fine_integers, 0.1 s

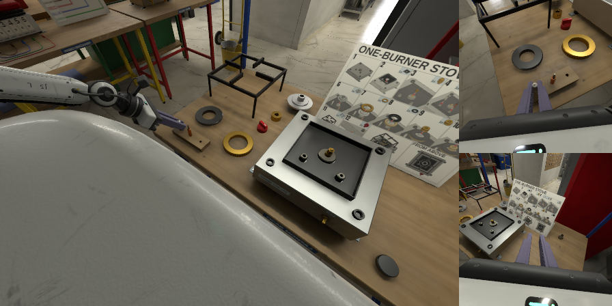R 456 -336 1113, 73 39 -56, 47 -88 0, 19. L 374 480 842, 61 -19 -77, -29 -96 1, 12. Base. Camera 127 46 1301, 46 37 -81, 63 -78 0
45575,-33603,111330,-25109,-6239,-13327,1942,37408,47953,84182,28241,-4178,10281,1154,0,0,0

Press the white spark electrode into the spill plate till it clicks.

45572,-33624,111302,-25109,-6238,-13328,1942,37397,47960,84190,28248,-4162,10277,101,8,1,0
